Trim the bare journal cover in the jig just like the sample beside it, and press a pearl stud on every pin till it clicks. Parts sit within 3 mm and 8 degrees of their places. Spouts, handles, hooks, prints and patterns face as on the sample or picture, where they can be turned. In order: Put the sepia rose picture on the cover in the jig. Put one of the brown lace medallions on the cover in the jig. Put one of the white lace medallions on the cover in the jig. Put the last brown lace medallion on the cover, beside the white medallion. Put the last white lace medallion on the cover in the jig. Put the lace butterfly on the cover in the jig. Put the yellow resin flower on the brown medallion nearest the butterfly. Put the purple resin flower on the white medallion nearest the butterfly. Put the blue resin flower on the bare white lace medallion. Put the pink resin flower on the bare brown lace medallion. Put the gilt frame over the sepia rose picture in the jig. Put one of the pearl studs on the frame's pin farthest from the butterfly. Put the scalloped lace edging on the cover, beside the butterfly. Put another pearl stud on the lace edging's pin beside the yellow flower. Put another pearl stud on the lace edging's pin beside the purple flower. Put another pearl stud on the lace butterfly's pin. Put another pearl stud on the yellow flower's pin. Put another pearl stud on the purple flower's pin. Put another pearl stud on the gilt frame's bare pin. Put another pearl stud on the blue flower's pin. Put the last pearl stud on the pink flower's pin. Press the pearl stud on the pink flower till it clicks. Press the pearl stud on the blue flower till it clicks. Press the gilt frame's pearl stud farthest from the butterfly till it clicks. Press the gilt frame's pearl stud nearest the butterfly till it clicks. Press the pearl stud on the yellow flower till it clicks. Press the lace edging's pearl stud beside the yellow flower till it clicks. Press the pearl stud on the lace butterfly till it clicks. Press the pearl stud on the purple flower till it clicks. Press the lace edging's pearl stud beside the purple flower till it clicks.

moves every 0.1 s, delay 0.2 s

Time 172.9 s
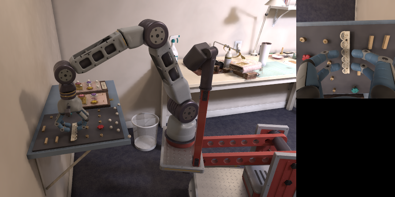C527 R423636445500600500403500476027t518479630i518521631m482521631r482479630e505544480

R500505500
R500504500
R500503500
hold
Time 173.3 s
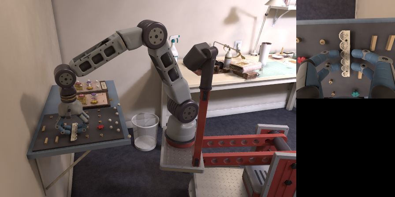C527 R423639445500600501403500476027t518479630i518521631m482521631r482479630e504544480

hold
hold
R500501500t500504500i500497500m500496500r500503500
Rt500505500i500495500m500495500r500505500
R500501500i500495500m500495500
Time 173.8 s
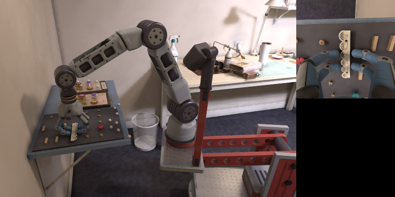C527 R423640445500600501403500476026t518479630i518521631m482521631r482479630e504545480

Rt500503500i500495500m500495500r500505500
Rt500498500i500499500m500499499r500501500
Rt500501499i500496498m500495498r500504498
Ri500495497m500494497r500505497
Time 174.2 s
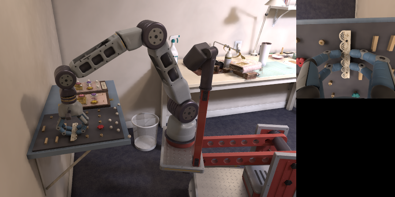C527 R423640445500600501403500476018t518483631i518517631m482516631r482483631e504545480

hold
R500499500r500505498
R500496500t500502499i500496498m500494497r500506497
R500491500i500495498m500493497r500507497
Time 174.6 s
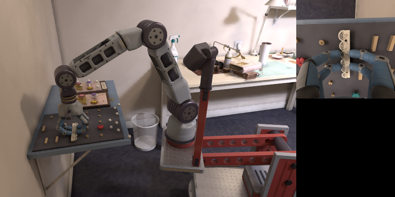C527 R423640445500600501403500476017t518483630i518516630m482516631r482483630e504545480

R500488501t500503498i500494497m500493496r500508496
R501484506t500504498m500492496r500509496
R503482514t500505497i500493496m500491495r500510495
R505486528i500492496m500490495
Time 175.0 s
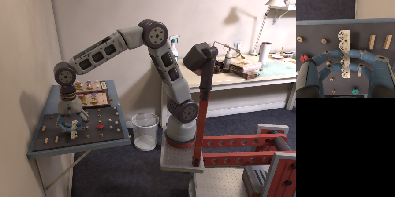C527 R423636446500600501403500476017t518483630i518515630m482516630r482483630e505544480

R508494541
R510498549
R510500551
R510500552
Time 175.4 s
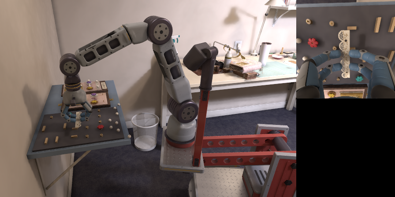C527 R425632459500600500403500476017t518483630i518515630m482516630r482483630e510541486

R510500552
R511500552
R510500552
R510500552500501500500
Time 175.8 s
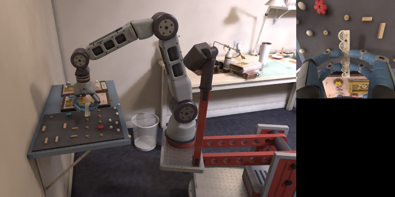C527 R430632481500600500403500476017t518483630i518515630m482516630r482483630e518538493

R510500552
R510500552
R510500552
R510501550
